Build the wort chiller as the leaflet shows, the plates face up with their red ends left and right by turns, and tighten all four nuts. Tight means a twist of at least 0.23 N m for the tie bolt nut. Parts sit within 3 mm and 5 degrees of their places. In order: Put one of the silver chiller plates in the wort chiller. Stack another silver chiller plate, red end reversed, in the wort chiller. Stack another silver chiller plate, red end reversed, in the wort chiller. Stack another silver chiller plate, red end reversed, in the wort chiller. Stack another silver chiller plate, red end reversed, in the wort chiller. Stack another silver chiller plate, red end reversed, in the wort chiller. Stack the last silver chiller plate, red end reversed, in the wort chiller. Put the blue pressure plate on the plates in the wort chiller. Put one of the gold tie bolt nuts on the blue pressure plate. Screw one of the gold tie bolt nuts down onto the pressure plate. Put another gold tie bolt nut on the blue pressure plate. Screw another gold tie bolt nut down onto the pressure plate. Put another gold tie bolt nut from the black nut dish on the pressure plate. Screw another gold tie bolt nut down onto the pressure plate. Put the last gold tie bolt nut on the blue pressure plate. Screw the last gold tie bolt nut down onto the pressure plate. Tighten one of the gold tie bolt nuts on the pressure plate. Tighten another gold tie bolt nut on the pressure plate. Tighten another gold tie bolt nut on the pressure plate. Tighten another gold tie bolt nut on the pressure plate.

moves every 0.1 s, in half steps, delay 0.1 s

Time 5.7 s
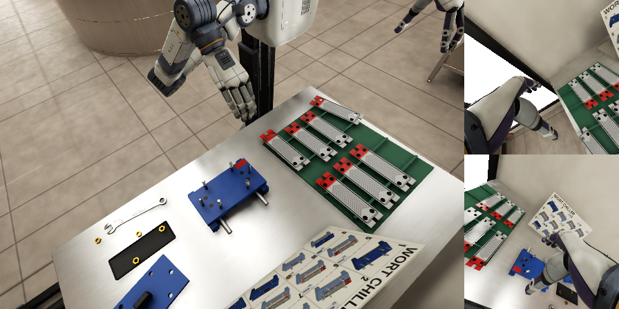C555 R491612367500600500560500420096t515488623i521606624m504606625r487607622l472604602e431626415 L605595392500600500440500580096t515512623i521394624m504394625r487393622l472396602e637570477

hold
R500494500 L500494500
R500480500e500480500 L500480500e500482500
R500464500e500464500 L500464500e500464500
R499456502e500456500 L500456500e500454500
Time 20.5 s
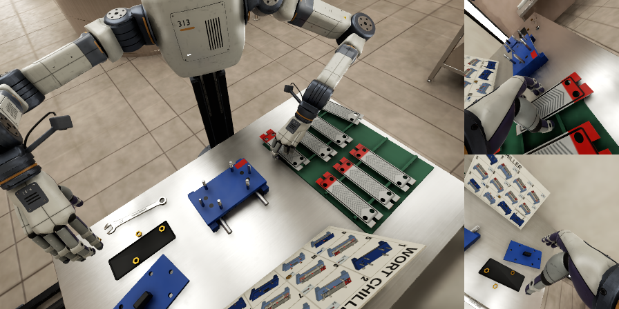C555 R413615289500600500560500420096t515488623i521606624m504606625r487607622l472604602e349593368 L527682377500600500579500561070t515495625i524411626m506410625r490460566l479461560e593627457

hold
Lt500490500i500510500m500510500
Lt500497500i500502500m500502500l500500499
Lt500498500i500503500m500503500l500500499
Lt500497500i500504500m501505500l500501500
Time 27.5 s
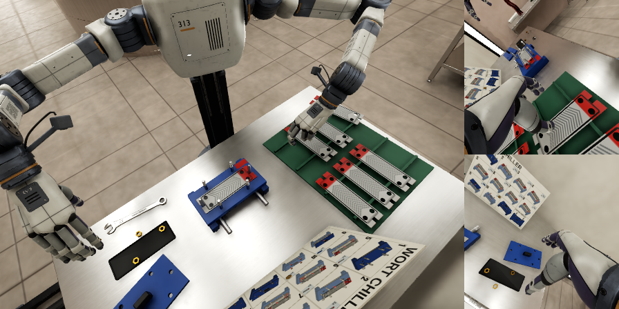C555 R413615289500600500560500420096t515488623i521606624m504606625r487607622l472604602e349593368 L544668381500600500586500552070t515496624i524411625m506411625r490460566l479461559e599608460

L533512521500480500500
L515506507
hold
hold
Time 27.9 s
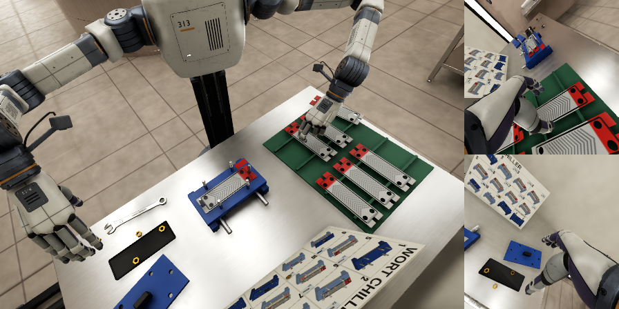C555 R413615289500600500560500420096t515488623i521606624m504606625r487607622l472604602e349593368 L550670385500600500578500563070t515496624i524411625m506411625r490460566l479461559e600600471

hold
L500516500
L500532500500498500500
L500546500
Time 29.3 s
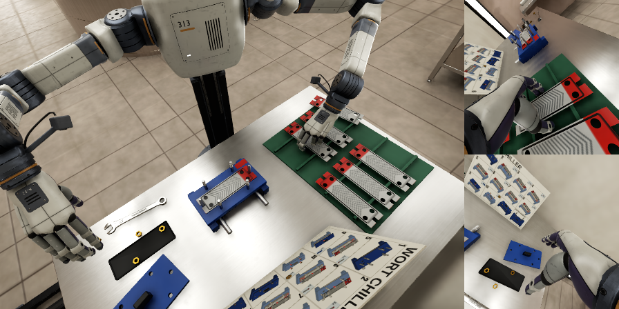C555 R413615289500600500560500420096t515488623i521606624m504606625r487607622l472604602e349593368 L550682385500600500578500563067t515494624i524412625m506412625r490460566l479461559e599605468

Lt500495500i500505500m500505500
Lt500495500i500505500m500505500
Li500502500m500502500r500500499
Lt501492500i500503500m500503499r500500497l501499498
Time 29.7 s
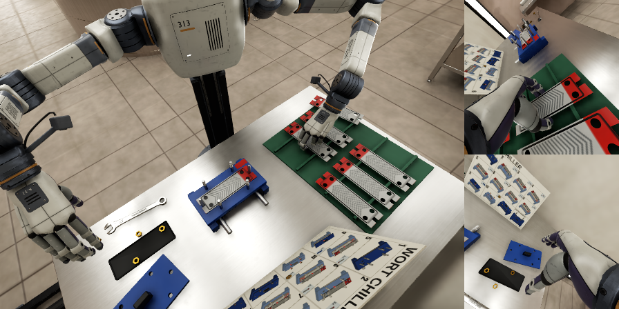C555 R413615289500600500560500420096t515488623i521606624m504606625r487607622l472604602e349593368 L550682385500600500578500563055t515489624i524418625m506418626r490460566l479461559e599605468

Lt501491500
L500488500t501490499i500504500m500505499r500500497l501500497
L500464500r500500497l500500498
L489438494500494500500i499505499r500500497l500500498
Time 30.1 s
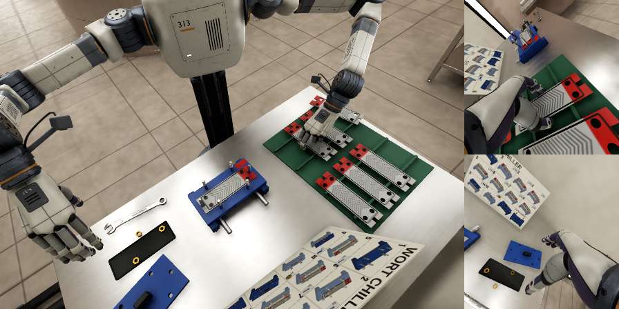C555 R413615289500600500560500420096t515488623i521606624m504606625r487607622l472604602e349593368 L550680385500600500578500563054t515487624i524418625m506418625r490460563l479461556e599604469

L470420482500484500500t500492499r500500497l500500498
L447414468502470501500i499505500r500500497l500499498
L427416453502458501500
L411430444500448500500i500504500r500499498l500499498
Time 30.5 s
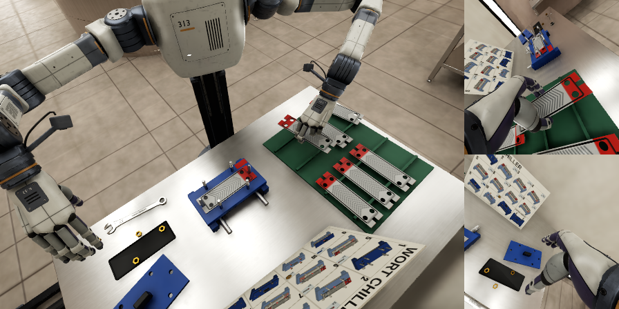C555 R413615289500600500560500420096t515488623i521606624m504606625r487607622l472604602e349593368 L543665381500600501568500574054t515488624i523419625m506419625r490460559l479460554e600602468

L401452434500442500500
L394472430500436500500e468578353
L388488424500432500500r499499499l500499499e441584325
L386496423498432499500
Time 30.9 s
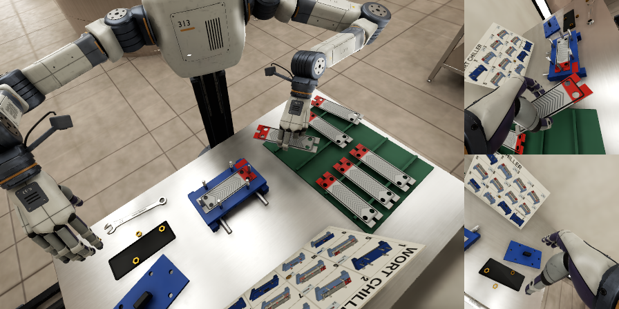C555 R413615289500600500560500420096t515488623i521606624m504606625r487607622l472604602e349593368 L523656367500600501533499595054t515488624i524419625m506419625r490459558l478459552e597614447

L384502423500432500500
L386502423500430500500r500499499l500500499
L384504424500430500500
L387504428500434500500
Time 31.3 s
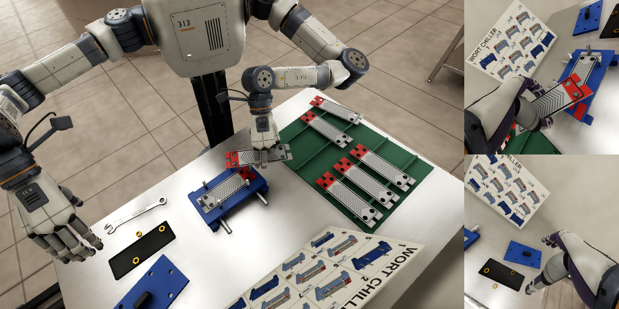C555 R413615289500600500560500420096t515488623i521606624m504606625r487607622l472604602e349593368 L500656352499600500485500599054t515488624i524419625m506419625r490458556l478458551e575629411

L394506432501438498500e349498396
L411504444501448498500e378468416
L436502458501460498500e414458441
L462502475500476500500e448470466
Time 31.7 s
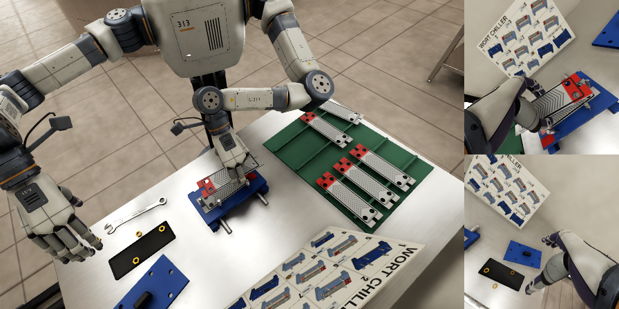C555 R413615289500600500560500420096t515488623i521606624m504606625r487607622l472604602e349593368 L480656339500600500447500585054t515488624i524419625m506419625r490458556l478458551e545630389

L483500488e478484484
L496502499500498500500
L502500501
hold
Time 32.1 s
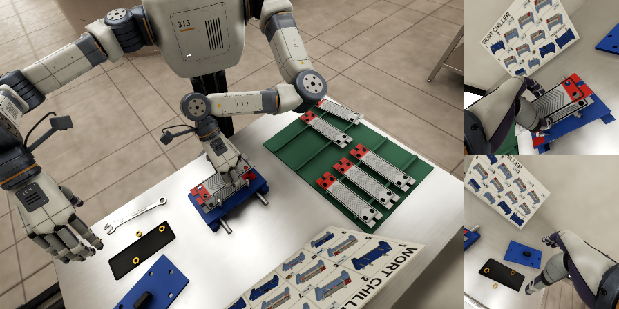C555 R413615289500600500560500420096t515488623i521606624m504606625r487607622l472604602e349593368 L477657337500600500441500580054t515488624i524419625m506419625r490458556l478458551e538626385

L500502500
L502514501e506494500
L503528503e513490500
L503540503e513486498
L501548503e509490499
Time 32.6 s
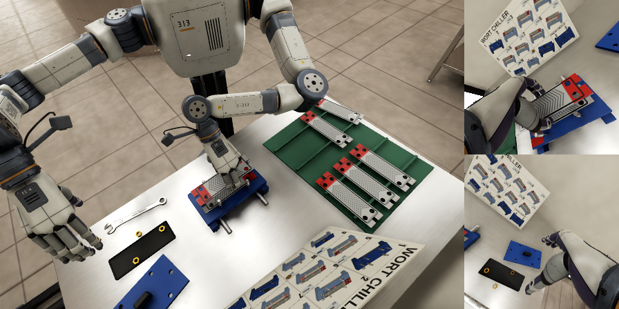C555 R413615289500600500560500420096t515488623i521606624m504606625r487607622l472604602e349593368 L477659337500600500441500580054t515488624i524419625m506419625r490458556l478458551e539625385

L500550500500498500500e506500502
L500548500e500512506
L500540500e500514506
L500528500
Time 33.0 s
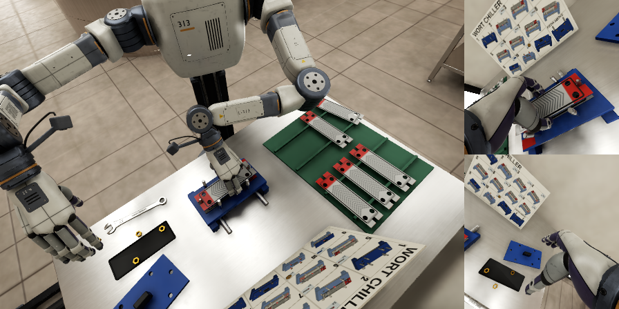C555 R413615289500600500560500420096t515488623i521606624m504606625r487607622l472604602e349593368 L477669337500600500440500580054t515488624i524419625m506419625r490458556l478458551e540625385

L500514500
L500506500
hold
hold
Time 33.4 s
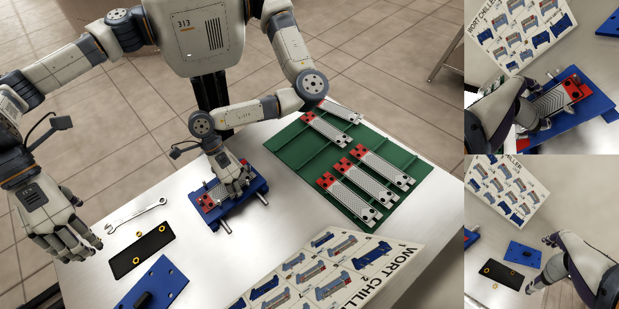C555 R413615289500600500560500420096t515488623i521606624m504606625r487607622l472604602e349593368 L477673337500600500440500580054t515488624i524419625m506419625r490458556l478458551e540626386

Lt499493500i500503500m500503500r500499500
Lt500497500i500501500m500501500
L500498500t500501500i500499500m500499500r500501500
Lt501503500i500497500m500497500r500501500
Lt500505500i500495500m500495500
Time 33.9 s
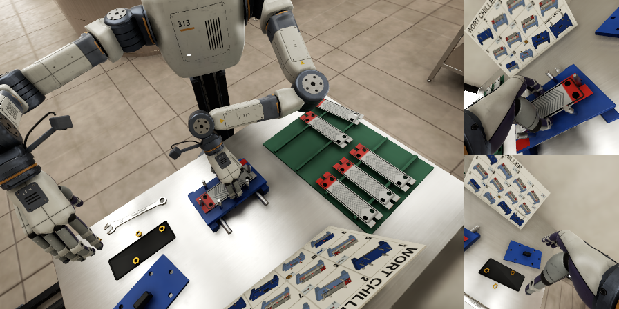C555 R413615289500600500560500420096t515488623i521606624m504606625r487607622l472604602e349593368 L477673337500600500440500580055t515489624i524418625m506418625r490457556l478458551e540626386

Lt500507500i500493500m500493500r500501502l500501501
Lt500505500i500495500m500495500r500501506l501502505
Lr500500505l501501504
Lr500501503l501501503
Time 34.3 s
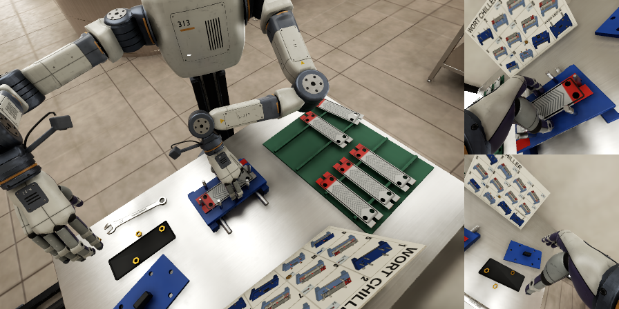C555 R413615289500600500560500420096t515488623i521606624m504606625r487607622l472604602e349593368 L477673337500600500440500580069t515495624i524411625m506411625r490459559l478460553e540626386

Lr500500502l501502503
L500496500r500500502
L500478500r500500502l500500502
L502452501r500500502l500500501
L511424499500506500500r500500502l500500501e519452487
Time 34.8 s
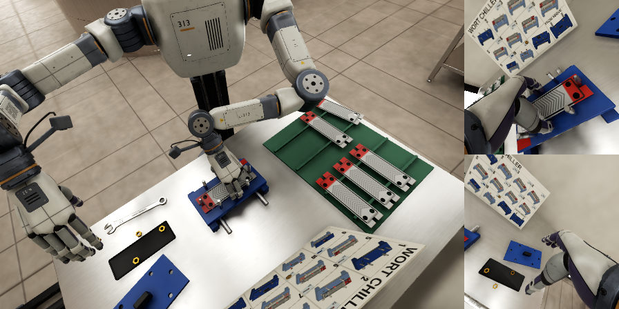C555 R413615289500600500560500420096t515488623i521606624m504606625r487607622l472604602e349593368 L477671337500600500440500580070t515496624i524411625m506411625r490459563l479462558e540626386

L526410498500514500500r500500502l500500501e539440491
L570432493500532500500e590448521
L613470490500554500500l500499501e638464560
L643498487500566500500e661472594
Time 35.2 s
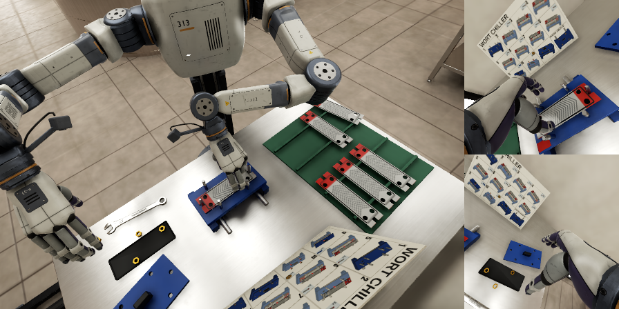C555 R412615289500600500560500420096t515488623i521606624m504606625r487607622l472604602e349593368 L483656336500600500449500586070t515496624i524411625m506411625r490459566l479462559e549616385

L649508487500570500500e650476614
L647516487500570500500e629478622
L643524487502570501500e603480617
L637530488501566503500e576482602
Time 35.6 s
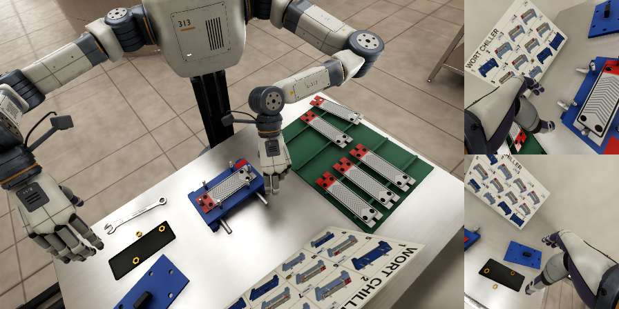C555 R413615289500600500560500420096t515488623i521606624m504606625r487607622l472604602e349593368 L512657333501600500494500600070t515496624i524411625m506411625r490459566l478461559e579610406

L630530488499562502500e553484582
L621530489497556501500
L615530489500554500500
L611528488500552500500
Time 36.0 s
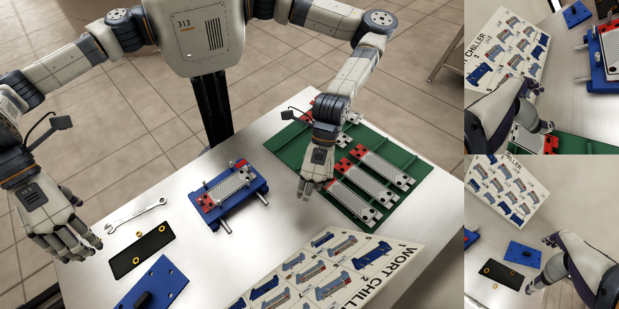C555 R413615289500600500560500420096t515488623i521606624m504606625r487607622l472604602e349593368 L538662331500600501537499593070t515496624i524411625m506411625r490459566l478461559e591607423

L614526486498554499500
L609526489498552499500
L587522492499544502500
L559516494499530502500
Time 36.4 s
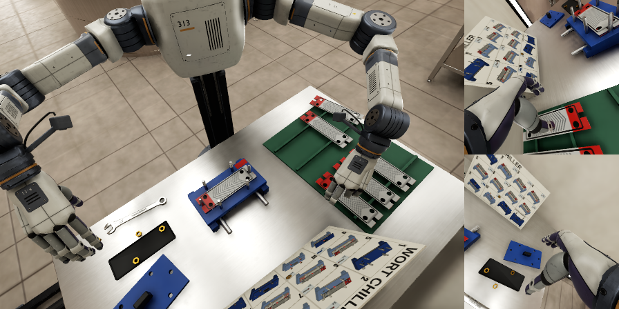C555 R413615289500600500560500420096t515488623i521606624m504606625r487607622l472604602e349593368 L561668329500600501568499573070t515496624i524411625m506411625r490459566l478461559e591610424

L528508497498516499500
hold
L500500500501502498500
hold
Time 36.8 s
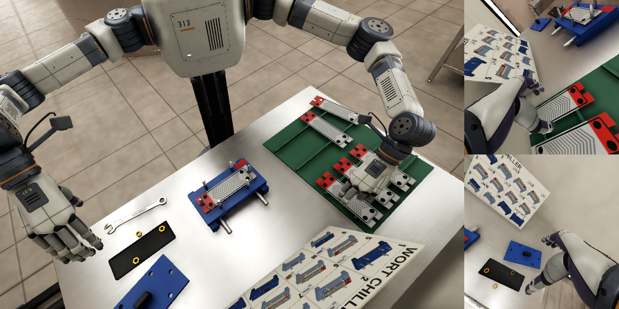C555 R413615289500600500560500420096t515488623i521606624m504606625r487607622l472604602e349593368 L569670328499600500578501563070t515496624i524411625m506411625r490459566l478461559e588612421

L500500500
L500508500
L500524500
L500538500
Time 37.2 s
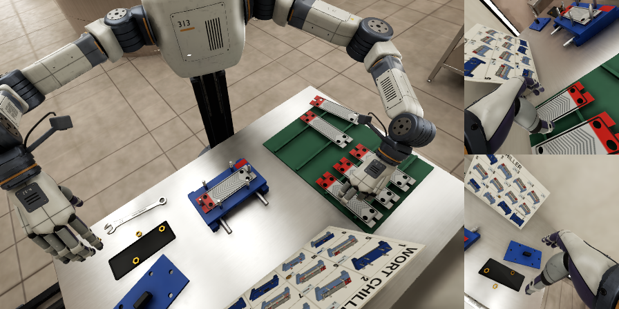C555 R413615289500600500560500420096t515488623i521606624m504606625r487607622l472604602e349593368 L569670328500600500578500563070t515496624i524411625m506411625r490459566l478461559e588612420

L500546500
L503544499
L500538500e494510494
L500524500
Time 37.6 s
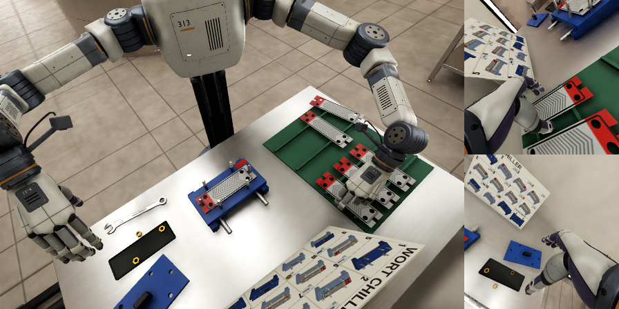C555 R413615289500600500560500420096t515488623i521606624m504606625r487607622l472604602e349593368 L569679328500600500578500563070t515496624i524411625m506411625r490459566l478461559e587616420

hold
L500504500
hold
L500500500
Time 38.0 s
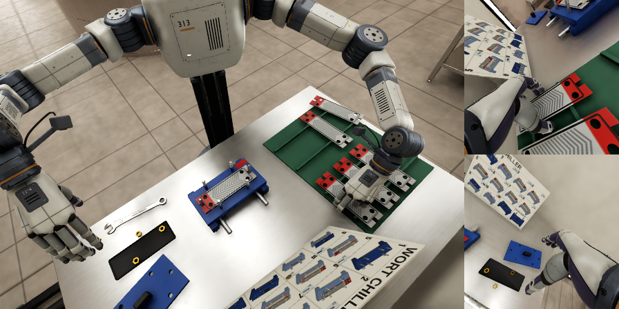C555 R413615289500600500560500420096t515488623i521606624m504606625r487607622l472604602e349593368 L569682328500600500578500563070t515496624i524411625m506411625r490459566l478461559e586617419

Lt500494500i500506500m500505500
Li500510500
Lt500495500i500505500m500505500
Lt500495500i500504500m500505500
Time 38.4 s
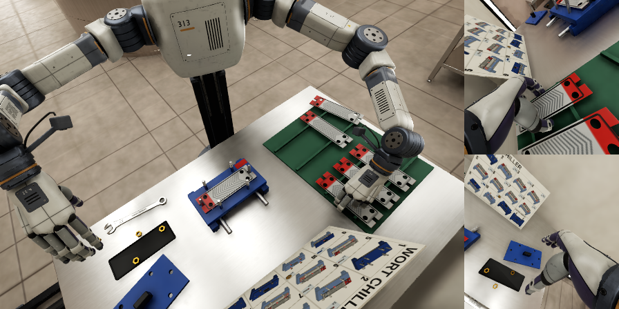C555 R413615289500600500560500420096t515488623i521606624m504606625r487607622l472604602e349593368 L569682328500600500578500563059t515491624i524418625m506415625r490459566l478461559e586617419

Lt500495500m500505500
Lt500499500i500501500m500501500
Lt500496500i500502500m500501500r500500499l501500499
Lt500492499i499504499m500503499r500500497l501500497
L500496500
L500478500t501491499i500506499m500505499r500500497l501500497
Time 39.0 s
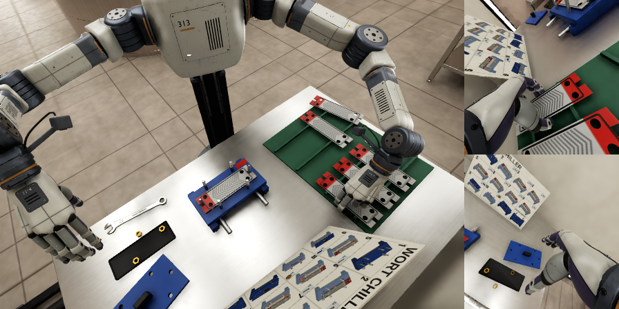C555 R413615289500600500560500420096t515488623i521606624m504606625r487607622l472604602e349593368 L569682328500600500578500563055t515489624i524419625m506418625r490459565l479461558e586617419

L497456501t501491500i500506500r500500497
L481436506500508500500r500500497l500500498
L460424512500516500500r500500497l500500498
L434422521500526500500
